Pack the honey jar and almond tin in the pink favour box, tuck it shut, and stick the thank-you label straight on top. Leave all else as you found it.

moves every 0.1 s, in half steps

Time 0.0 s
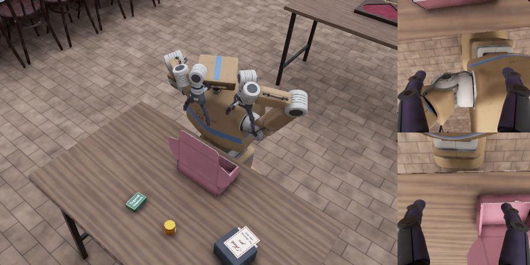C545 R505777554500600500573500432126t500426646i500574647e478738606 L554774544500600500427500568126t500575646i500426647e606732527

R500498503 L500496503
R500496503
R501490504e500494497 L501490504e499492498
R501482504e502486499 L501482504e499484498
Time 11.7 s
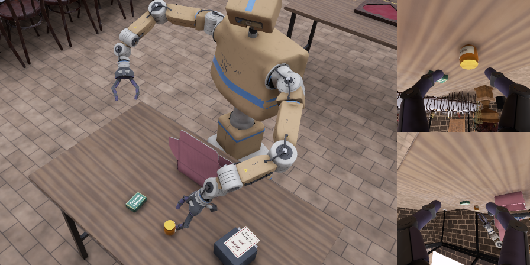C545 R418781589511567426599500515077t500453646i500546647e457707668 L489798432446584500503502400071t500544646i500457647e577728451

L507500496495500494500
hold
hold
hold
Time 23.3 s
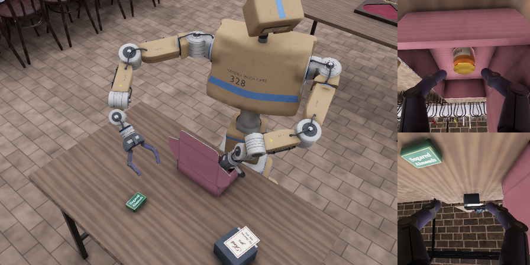C545 R455784482553559440579490560077t500453646i500546647e433713574 L528801495460586532437499422058t500538646i500463646e608731483

R490524482500552472500 L552412478500512497500i500505500e529434466
R492524481504556473500 L570414471500518497500t500495500i500505500e538414461
R492522481510556481500 L578424470502522496500t500495500i500505500e543410470
R494520479516556492500 L581428467502522496500t500496500i500505500e542412479
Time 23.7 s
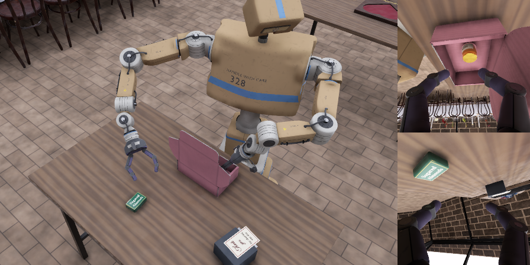C545 R452790477536554424593472524077t500453646i500546647e433720578 L540784490465587536429500430047t500532646i500469646e617716476

R494520479523554499500 L581428467502520499500t500496500i500505500e546420483
R496520480531550506500 L581426463505516503500t500496500i500505500e555426488
R496516480537548511500e517486432 L580426458512508511500t500496500i500505500e569444493
R495514481540544514500e527478410 L571432455519494523500t500496500i500505500
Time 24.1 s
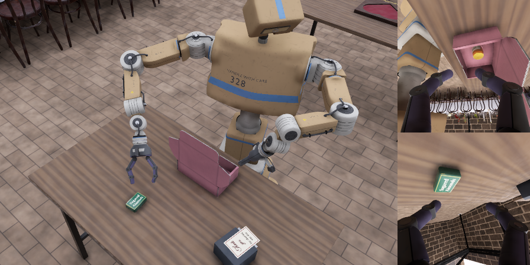C545 R450795472507570429595474483077t500453646i500546647e435719571 L557769482467584542422500438035t500527646i500475646e631702473

R494510479540542517500e542480396 L564436452524480532500t500496500i500504500
R494514479540540517500e555488390 L551450455528470537500t500499500i500502500
R495510481535536515500 L535460461530466540500t500494498i500509497
R496508488530528512500 L528466464530464540500t500498500i500504499
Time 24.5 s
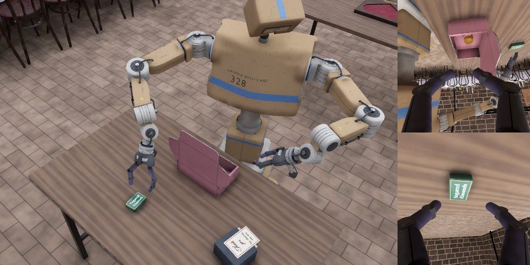C545 R448799469484584449589489455077t500453646i500546647e445716551 L566758473442567547433495426029t500524646i500478646e654707475

R498504494520520509500 L528468464530462540500t500493498i500510497
R499500498511512504500 L526468468527464540500t500501501i500500501
R498498501504504502500 L524472473525466537500i500495502
L516476479520474528500
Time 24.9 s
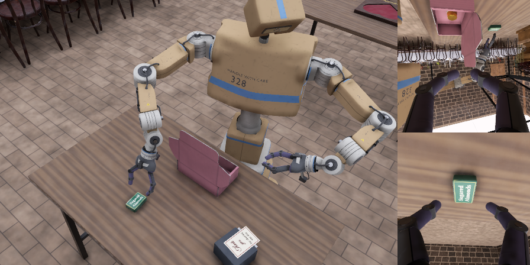C545 R447800467475589462583500444077t500453646i500546647e451716543 L571750464414534538459497409020t500520645i500484645e670719483

L511484486514482517500
L505490493508490509500
L500496500
hold
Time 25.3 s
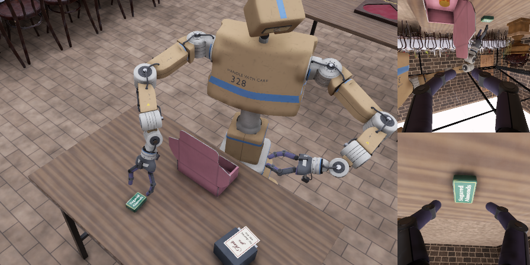C545 R447800467474589462583500444077t500453646i500546647e451716542 L573748461409525532467500406025t500521646i500479647e674723486

hold
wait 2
L498498504
L497498505
hold
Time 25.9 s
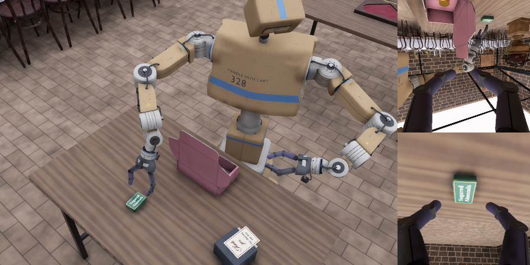C545 R447800467475589462583500444077t500453646i500546647e451716542 L572748462409525532467500406025t500521646i500479647e674723486

L498496504
hold
hold
R497514497t500502500i500497500 L500498503
R494530489t500506500i500492500
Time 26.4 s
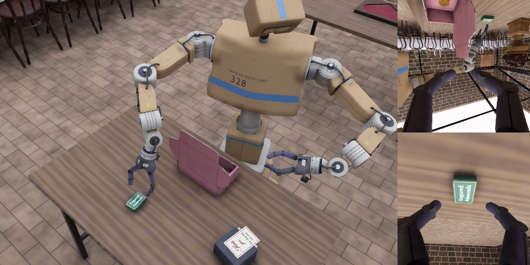C545 R446801467475589462583500444076t500453646i500546647e452716542 L572748462409525532467500406025t500521646i500479647e674723486

R490540488t500503500i500497500
R489540486t500508499i500490499
R490540488t500499500i500502500
R491532489t500505500i500495500
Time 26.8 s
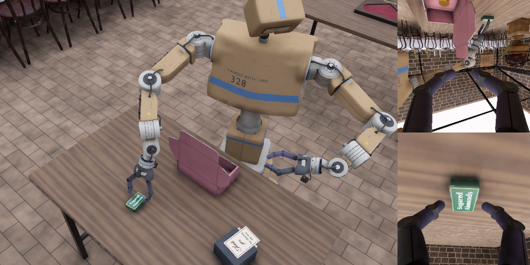C545 R444809464475589463583500444062t500460646i500539647e457722539 L572748462409525532467500406025t500521646i500479647e674723486

R492528491t500505500i500495500
R494524492t500505500i500495500
R496512495t500505500i500495500
Rt500505500i500495500
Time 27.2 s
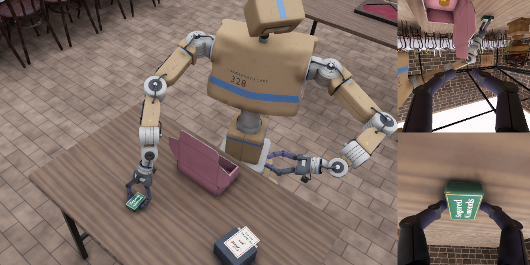C545 R443816461475589463583500444053t500464646i500534647e462726536 L572748462409525532467500406025t500521646i500479647e674723486

Rt500505500i500495500
Rt500500501i500499500
Rt500506499i500490498
Rt500512497i500481495
Rt500518495i500474492
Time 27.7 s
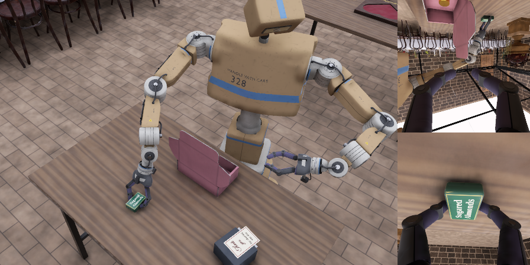C545 R443816461474589462583500444046t500468646i500531646e461726536 L572748462409525532467500406025t500521646i500479647e674723486

hold
R499496506t500518495i500474492
hold
hold
hold
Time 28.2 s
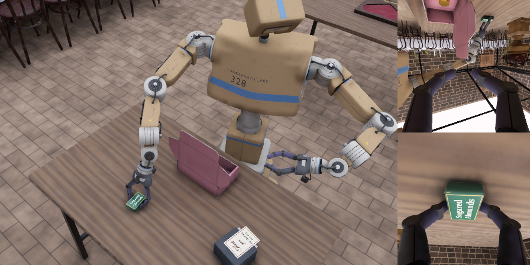C545 R443816461475589462583500444046t500468646i500531646e461726536 L572748462409525532467500406025t500521646i500479647e674723486

R501476504
R502454506
R502438509500496500500
R503434516500492500500
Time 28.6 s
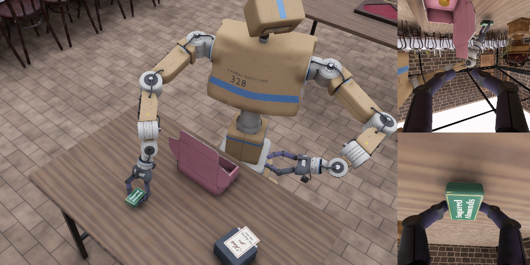C545 R443806462475589462584500446046t500468646i500531646e457721538 L572748462409525532467500406025t500521646i500479647e674723486

R506446529500482500500e459460529
R507464541500470500500
R509476549502464499500
R511480551502464499500
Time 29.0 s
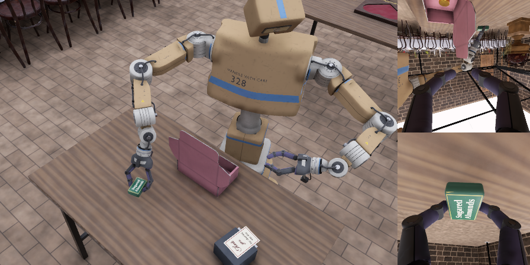C545 R445799470483589458593500464046t500468646i500531646e447714547 L572748462409525532467500406025t500521646i500479647e674723486

R512480550500464500500
R514480548500462500500
R512480550502462499500
R512480550502464499500
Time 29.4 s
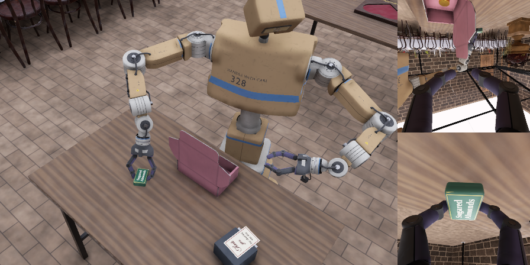C545 R448796480495589455600501491046t500468646i500531646e439711559 L572748462409525532467500406025t500521646i500479647e674723486

R512482547499466498500
R510484541499468498500
R507486531500476500500
R505490522502484499500
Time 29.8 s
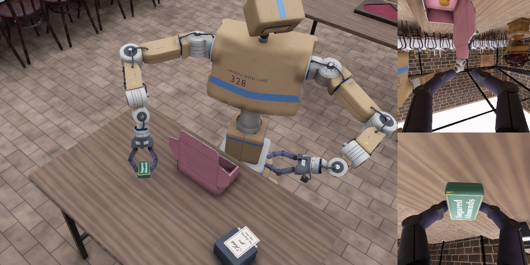C545 R450793487505589454599500511046t500468646i500531646e435709569 L572748462409525532467500406025t500521646i500479647e674723486

R504494512502492499500
hold
hold
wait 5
B498501496
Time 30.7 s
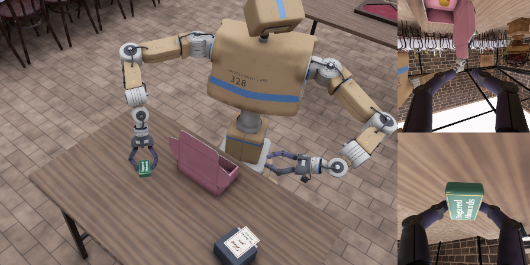C545 R450793488506589455599500513046t500468646i500531646e434709570 L572748462409525532467500406025t500521646i500479647e674723486

B494502484
R501496502 B488505467
B482507452
B478509441
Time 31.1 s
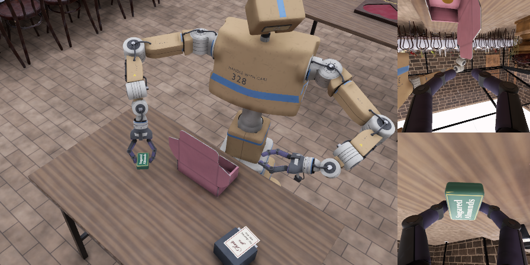C545 R446793502502589455600500505046t500468646i500531646e438709585 L565748466412525540459500409026t500521646i500479647e669723481

B475510433
L501498502501500502500 B475511432
B477509439
B481508448
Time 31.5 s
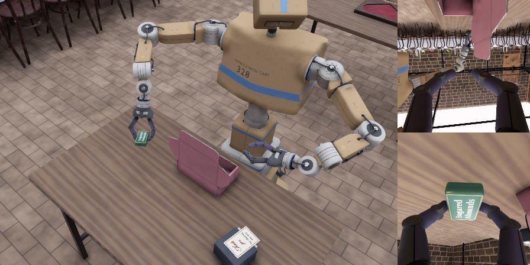C545 R443793536494589455599500486046t500468646i500531646e450709618 L553748477421524556442500418026t500521646i500479647e657724472

B486506461
B492503478
hold
hold
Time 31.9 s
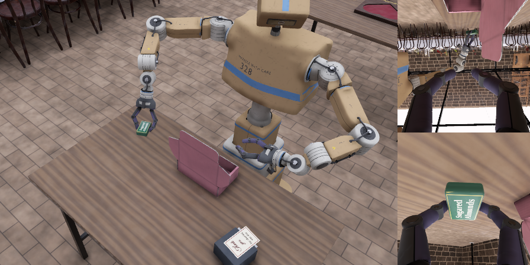C545 R443793548490589456598500478046t500468646i500531646e456709630 L548748482425524562436500423026t500521646i500479647e651724469

hold
hold
R507494502
R516492495500494500500
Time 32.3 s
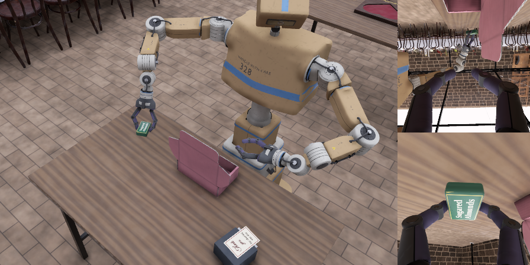C545 R443793548490589456598500478046t500468646i500531646e456709630 L548748482425524562436500423026t500521646i500479647e652724469

R530486486500486500500
R548480479500476500500
R562474472500470500500
R570472469500466500500
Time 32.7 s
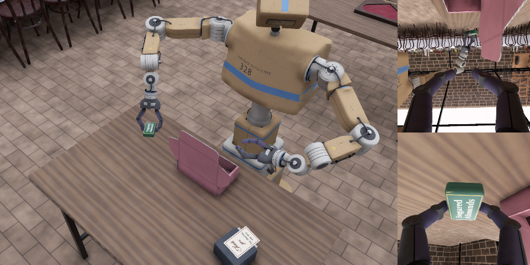C545 R452790543497589455600500494046t500468646i500531646e456708627 L548748482425524562436500423026t500521646i500479647e652724469

R573470466500464500500
R576472464500464500500
R577476465500464500500
R575482465500464500500e507488448
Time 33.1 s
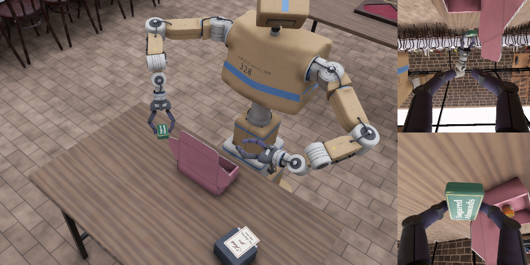C545 R468785536509589456598500520046t500468646i500531646e457705619 L548748482425524562436500423026t500521646i500479647e652724469

R573488463500464500500e509488441
R572496462499464498500e510496440
R574504460499464498500
R572516462500462500500
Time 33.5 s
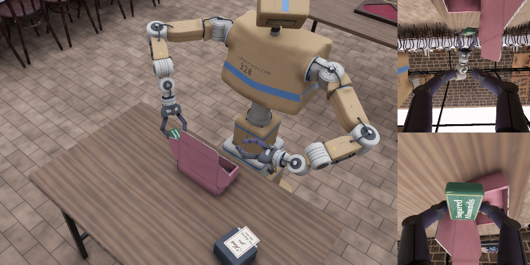C545 R484784527520589459590500545046t500468646i500531646e459704607 L548748482425524562436500423026t500521646i500479647e652724469

R571520460500464500500
R569526461500464500500
R569530461497464500500
R563536464497468500500
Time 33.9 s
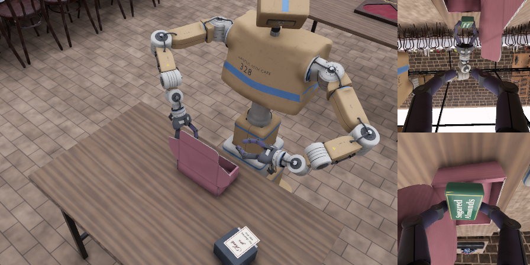C545 R499790518531589466574500567046t500468646i500531646e465708593 L548748482425524562436500423026t500521646i500479647e652724469

R554542469500472500500
R536552481500482500500
R518558493498492501500
R504560502498498501500
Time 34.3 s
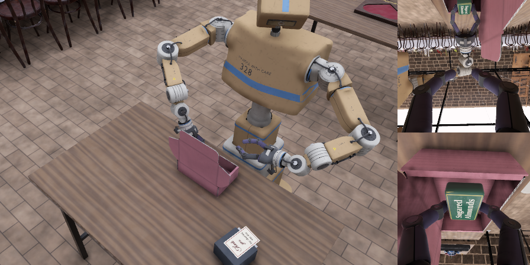C545 R507800513535589471564500577046t500468646i500531646e472714583 L549748481425524562436500423026t500521646i500479647e652724469

R501554504
R498544504
R500530503t500513497i500480495
R500524503t500504499i500493499
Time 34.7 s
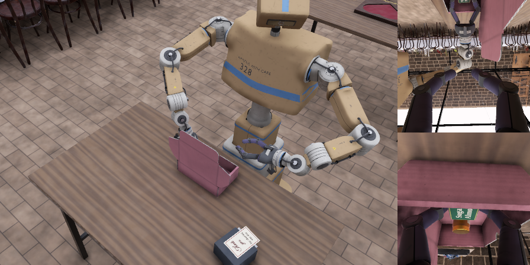C545 R507812513535589471563500577046t500468646i500531646e474721582 L548748482425524562436500423026t500521646i500479647e652724469

R500520503t500499500i500501500
Rt500497500i500503500
R501502504t500495500i500505500
Rt500492500i500508500
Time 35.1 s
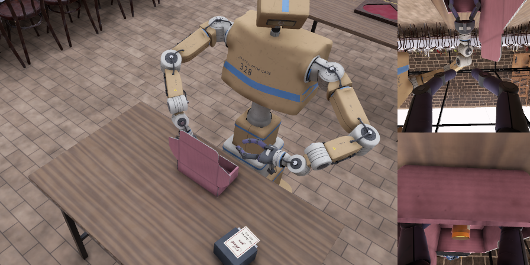C545 R507815513535589471564500577053t500465646i500534647e475723581 L549748482425524562436500423026t500521646i500479647e652724469

Rt500494500
R500496503t500497500i500504500
hold
R498496504
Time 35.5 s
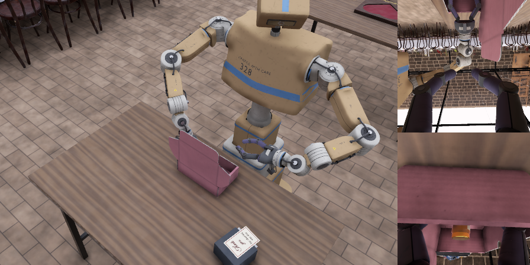C545 R507815513535589471564500577064t500459646i500540647e475723582 L549748482425524562436500423026t500521646i500479647e652724469

R497496505
hold
hold
hold
R501478504 L493500498508500509500
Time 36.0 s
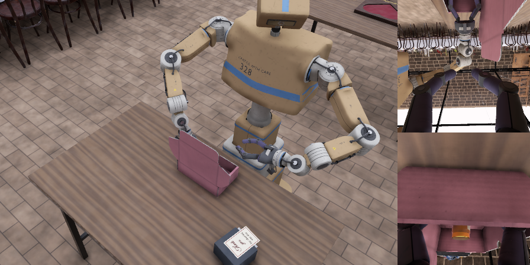C545 R507815514535589471564500577064t500459646i500540647e475723582 L549748482425524562436500423026t500521646i500479647e652724469

R501458504e492470499 L485502491516500520500
R498444504 L476506486525500531500
R494432508t500501500i500498500 L469510478529500536500
R487420519497500497500t500505500i500493500 L455514467519498523500
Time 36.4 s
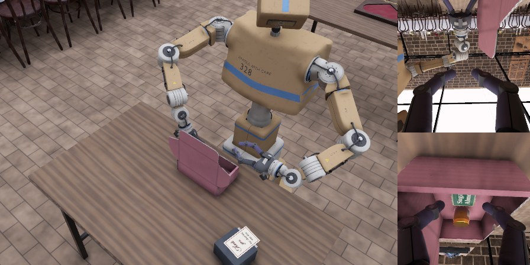C545 R506806514535589471564501577064t500459646i500540647e472715584 L545749479423503564436501423026t500521646i500479647e645732471

R480412529495500491500i500495500 L446512462501498504500
R470418545489498483500t500501500i500499500 L449504469483500483500
R461424560484498477500t500505500i500493499 L461498478473500467500
R456428569480500475500i500495500 L477496485473498467500
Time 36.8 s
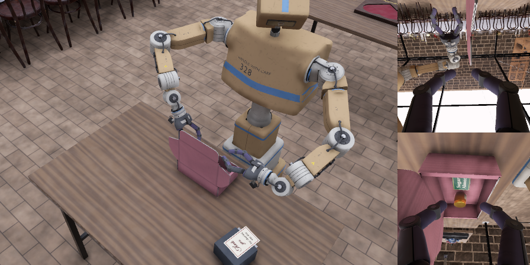C545 R500787522543583464564500577055t500464646i500535647e462708600 L534752470424509564436500423026t500521646i500479647e631725468

R456430569478500474500t500510500i500490500 L487496490480498475500
R455430562479498471500t500504499i500495499 L495496497489498486500
R454428548478498469500t500508498i500488497
R454424517474500465500t500504500i500496500
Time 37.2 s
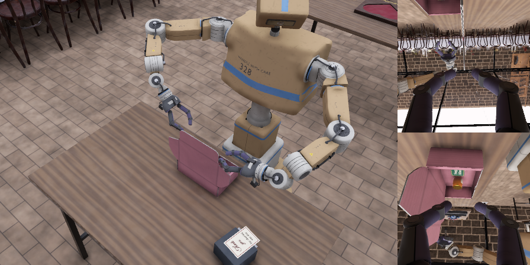C545 R491772534558566452564500577036t500472645i500525645e456708623 L532752469425524562437500423026t500521646i500479647e628719467

R456426481470500463500i500498501
R463438445472500466500t500502501i500499502
R474452423478500469500t500499500i500500501
R483460416480500472500t500505499i500493498
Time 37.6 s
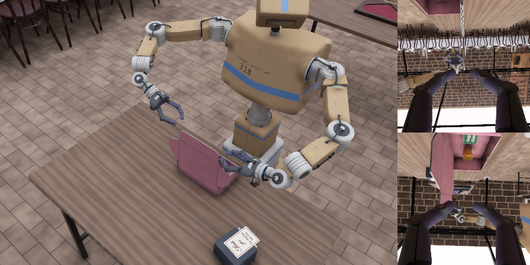C545 R483758525571540442564500577030t500476646i500523647e457712620 L532752469425524561437500423026t500521646i500479647e628719467

R486468426482500478500t500503500i500498500
R490474444486500486500t500505499i500492498
R495482463490502490500t500500501i500502501
R499488483495502494500
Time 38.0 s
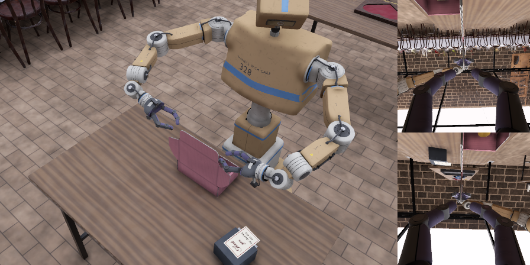C545 R480753512575525439563500577021t500480645i500517645e460716608 L532752469425524562437500423026t500521646i500479647e629719467

hold
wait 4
R504498502
hold
R504498502
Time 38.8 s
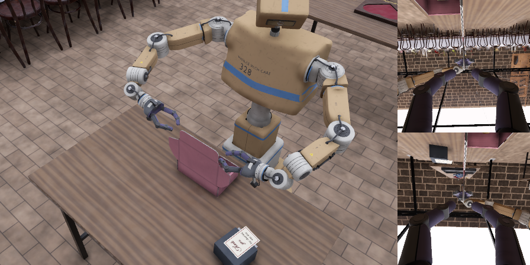C545 R480752511575524438564499577026t500478646i500521646e460717607 L532752469425524562437500423026t500521646i500479647e629719467

hold
hold
R515500490t500501500i500499500 L489502514i500501500
R528504477498500501500 L475506523t500497499i500506498
R533506473t500504499i500494499 L470508527t500498500i500502500
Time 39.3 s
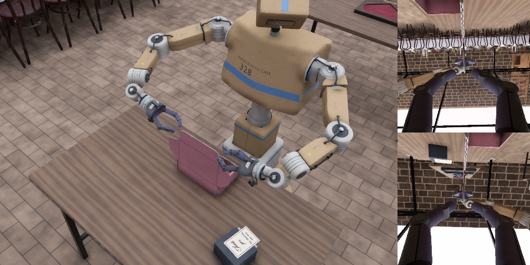C545 R483753509575524438564500577025t500479646i500520646e461718605 L529753471425524562436500423024t500521646i500481646e627720468

R534506475t500505500i500496500 L470506527t500497499i500505498
R532506479i500496500 L473506527t500497501i500502501
R527506483t500504500i500496500 L478504523t500497501i500503501
R516502492t500505500i500496500 L489500514t500497501i500502501
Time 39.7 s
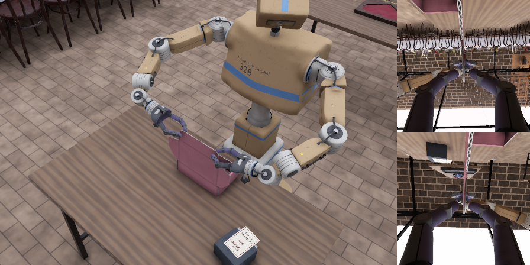C545 R489755503575524438563500577015t500484646i500516646e462720602 L523755476425524562436500423016t500517646i500484646e623722469

R509498498t500505500i500496500 L498498507t500495500i500504500
Rt500504500i500496500 Lt500495500i500505500
Rt500505500i500496500 Lt500495500i500505500
Rt500505500i500496500 Lt500495500i500505500
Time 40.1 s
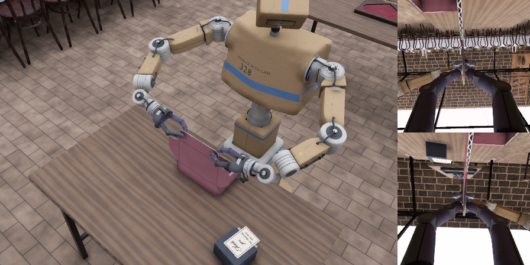C545 R490755503575524438564500577004t500490646i500511646e462720601 L523755476425524562437500423006t500511646i500489647e623722469

R503498503498500501500t500504500i500496500 L503496503498500501500t500495500i500505500
R505498506491500508500t500499500i500498500 L504498507491500508500t500495500i500505500
R509498511481500515500t500505497i500492496 L507498512481500515500t500498499i500504499
R513498515471500524500t500511494i500483491 L514498517471500524500t500492496i500512494
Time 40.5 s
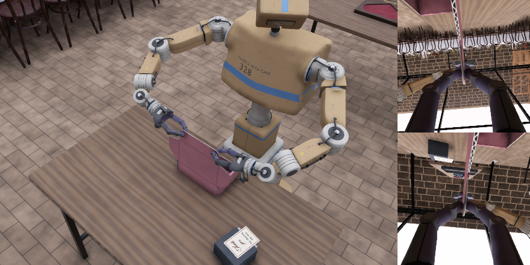C545 R490755504574524437563509577000t500492646i500509646e462720604 L523755477424524560437491423000t500508647i500492647e626723468

R515500519461500532500t500516492i500478488 L515500521461500532500t500486492i500520488
R515502521457500535500e490502539 L518500522457500535500t500484491i500522487
R516502523454500535500 L518502522454500538500t500484492i500522488
R517506524451500538500 L521506522452500539500
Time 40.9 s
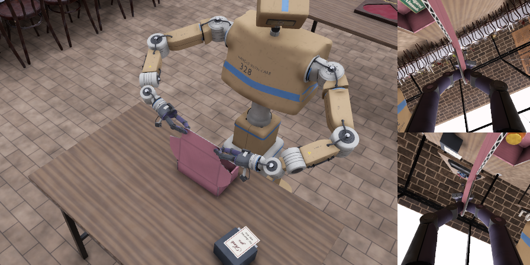C545 R493756507568521430557546569000t500494645i500508646e459721613 L526756481418522553443454431000t500507646i500493646e637727469

R519508526452500539500 L522508524452500539500
R519510526454500538500 L521510522454500538500
R517514524452500539500 L521512522454500538500
R515518521452500539500 L516516520452498539500
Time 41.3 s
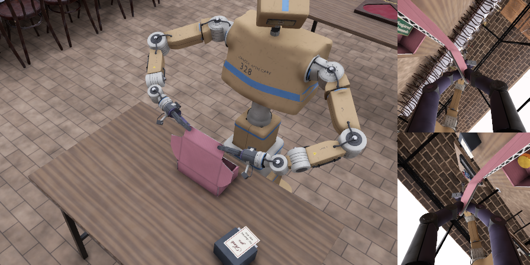C545 R497757512563514424538580547000t500493645i500508645e459724620 L530757485413515547461421453000t500508646i500493646e645731470

R512520518454500538500 L514520517452498539500
R511522514454500538500 L514522514454500538500
R509524514452500539500 L512522511454500538500
R507524512452500539500 L509524511454500538500
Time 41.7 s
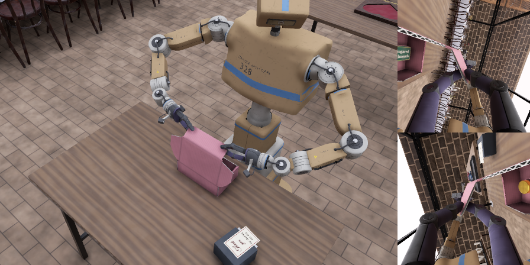C545 R500761515560505420513598516000t500493646i500507645e460729623 L532761488410505543487402484000t500508646i500493646e649735473

R509524511454500538500 L509524511454500538500
R506524511452500536500 L509524508454500538500
R504524507451500538500 L507524505452500539500
R501524502452500539500 L503524503452500539500
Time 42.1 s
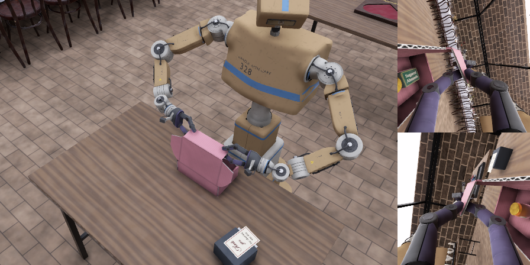C545 R501766516560495420489598486000t500493645i500507645e463736621 L533766490410495543511402513000t500508646i500493646e647741475

R500524500452500539500 L500524500452500539500
R497522500454500538500 L499522498454500538500
R497522497454500538500 L500522497452500536500
R496520495455500534500 L497518497455500534500
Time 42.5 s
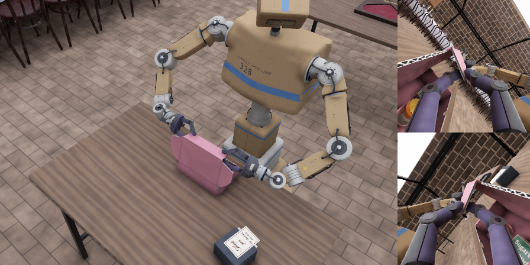C545 R500771516564485424460578451000t500493645i500508645e468744615 L533771489413485547540422548000t500508646i500493646e640746478

R496516495458500531500 L496516495460500533500
R496512498469502525500 L496512495470500527500
R497506500480502516500 L497506497480498516500e462514513
R498502501489500509500 L500502500489498509500
